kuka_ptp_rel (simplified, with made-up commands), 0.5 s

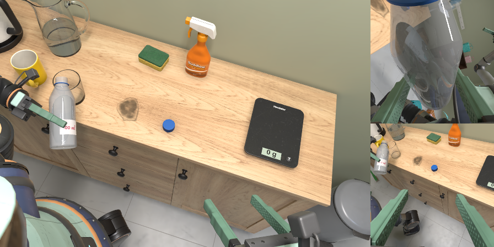R joints 72 38 -35 112 -76 86 6, 398 -54 324, 9 76 -64, 93 -30 -22, 80. L joints 66 127 -128 113 5 69 -73, 166 355 95, 60 -78 -18, -8 -29 95, 64. Torso joints 299. Camera 239 -94 804, 28 39 -88, 89 -46 8

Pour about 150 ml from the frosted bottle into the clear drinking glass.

R: PTP_REL {A1 0.02, A2 -0.04, A3 -0.03, A4 -0.05, A5 -0.03, A6 0.01, A7 -0.01}
L: PTP_REL {A1 0.02, A2 -0.06, A3 0.10, A4 -0.06, A5 0.03, A6 0.00, A7 0.12}
L: GRIP(59.9)
